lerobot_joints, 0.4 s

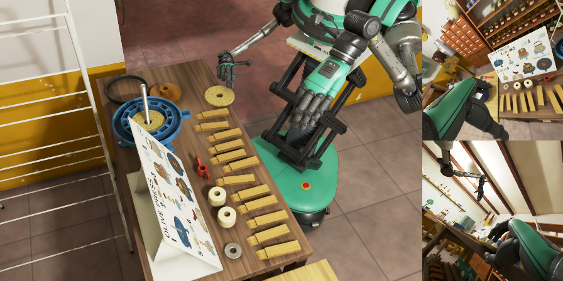R joints -32 9 17 98 137 -72 -123, 306 -207 8, 67 65 -37, 27 26 93, 30, tips 15 24 125, 24 69 125, 6 69 126, -10 40 66, -21 39 59. L joints 75 44 -31 98 53 -105 28, 555 266 374, 0 0 -100, -100 0 0, 96, tips 15 12 123, 21 -106 124, 4 -106 125, -13 -107 122, -28 -104 102. Torso joints 271. Base. Camera 1222 583 1018, -48 -47 -74, -71 70 2
{"right_j1.pos": -31.6, "right_j2.pos": 9.2, "right_j3.pos": 17.4, "right_j4.pos": 98.5, "right_j5.pos": 136.5, "right_j6.pos": -71.7, "right_j7.pos": -123.0, "right_grip.pos": 32, "right_thumb_x.pos": 14.8, "right_thumb_y.pos": 23.9, "right_thumb_z.pos": 124.9, "right_index_x.pos": 23.9, "right_index_y.pos": 69.2, "right_index_z.pos": 125.4, "right_middle_x.pos": 6.2, "right_middle_y.pos": 69.5, "right_middle_z.pos": 125.5, "right_ring_x.pos": -9.6, "right_ring_y.pos": 39.9, "right_ring_z.pos": 66.3, "right_little_x.pos": -21.5, "right_little_y.pos": 39.4, "right_little_z.pos": 59.1, "left_j1.pos": 75.4, "left_j2.pos": 43.8, "left_j3.pos": -30.6, "left_j4.pos": 97.8, "left_j5.pos": 53.5, "left_j6.pos": -104.5, "left_j7.pos": 28.3, "left_grip.pos": 100, "left_thumb_x.pos": 15.1, "left_thumb_y.pos": 12.0, "left_thumb_z.pos": 123.1, "left_index_x.pos": 21.1, "left_index_y.pos": -105.7, "left_index_z.pos": 124.2, "left_middle_x.pos": 4.0, "left_middle_y.pos": -106.2, "left_middle_z.pos": 125.3, "left_ring_x.pos": -12.5, "left_ring_y.pos": -106.9, "left_ring_z.pos": 121.5, "left_little_x.pos": -28.1, "left_little_y.pos": -104.4, "left_little_z.pos": 102.2, "t1.pos": 271.2, "forward.pos": 0.0, "left.pos": 0.0, "turn_left.pos": 0.0}

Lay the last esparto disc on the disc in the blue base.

{"right_j1.pos": -29.1, "right_j2.pos": 10.7, "right_j3.pos": 16.3, "right_j4.pos": 97.4, "right_j5.pos": 136.7, "right_j6.pos": -70.0, "right_j7.pos": -122.2, "right_grip.pos": 23, "right_thumb_x.pos": 14.8, "right_thumb_y.pos": 29.9, "right_thumb_z.pos": 124.9, "right_index_x.pos": 23.9, "right_index_y.pos": 65.2, "right_index_z.pos": 125.4, "right_middle_x.pos": 6.2, "right_middle_y.pos": 65.5, "right_middle_z.pos": 125.5, "right_ring_x.pos": -9.6, "right_ring_y.pos": 40.0, "right_ring_z.pos": 66.4, "right_little_x.pos": -20.8, "right_little_y.pos": 39.5, "right_little_z.pos": 59.3, "left_j1.pos": 75.6, "left_j2.pos": 43.8, "left_j3.pos": -30.5, "left_j4.pos": 97.8, "left_j5.pos": 53.5, "left_j6.pos": -104.7, "left_j7.pos": 28.3, "left_grip.pos": 100, "left_thumb_x.pos": 15.1, "left_thumb_y.pos": 12.0, "left_thumb_z.pos": 123.1, "left_index_x.pos": 21.1, "left_index_y.pos": -105.7, "left_index_z.pos": 124.2, "left_middle_x.pos": 4.0, "left_middle_y.pos": -106.2, "left_middle_z.pos": 125.3, "left_ring_x.pos": -12.5, "left_ring_y.pos": -106.9, "left_ring_z.pos": 121.5, "left_little_x.pos": -28.1, "left_little_y.pos": -104.4, "left_little_z.pos": 102.2, "t1.pos": 270.1, "forward.pos": 0.0, "left.pos": 0.0, "turn_left.pos": 0.0}
